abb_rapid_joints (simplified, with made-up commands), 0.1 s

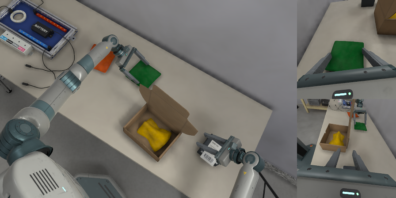R joints 53 33 -43 73 -79 85 -71, 675 -149 1010, -10 76 -64, 99 13 0, 50. L joints 42 30 -13 43 -99 78 -87, 748 368 856, 31 -69 -65, -91 -41 0, 128. Torso joints 826. Base. Camera 198 -164 2209, 32 26 -91, 75 -66 8
T_ROB_R: MoveAbsJ [52.6,33.3,-43.5,73.5,-78.8,84.7,-71.1], v10, fine, tool0;
T_ROB_R: g_MoveTo 49.9;
T_ROB_L: MoveAbsJ [42.0,30.5,-13.5,42.9,-99.0,78.5,-86.8], v10, fine, tool0;
T_ROB_L: g_MoveTo 128.0;
Set_torso [825.6];
Set_base [0.0,0.0,0.0];

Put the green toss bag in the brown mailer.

T_ROB_R: MoveAbsJ [52.6,33.3,-43.5,73.4,-78.8,84.8,-71.2], v10, fine, tool0;
T_ROB_L: MoveAbsJ [42.8,29.4,-13.9,38.7,-99.0,77.1,-89.9], v200, fine, tool0;
Set_base [0.2,-0.1,0.0];
